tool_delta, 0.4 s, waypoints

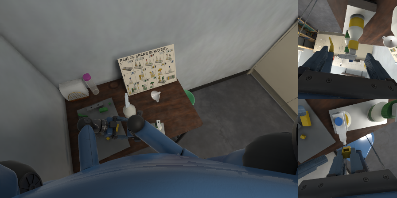R -58 802 193, -1 100 0, 100 1 6, 19. L -128 805 240, 82 56 9, -11 1 99, 94. Base. Camera 990, 0 88 47, 100 0 0

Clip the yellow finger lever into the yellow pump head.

R507499500501500500490 L500500500 B500500500
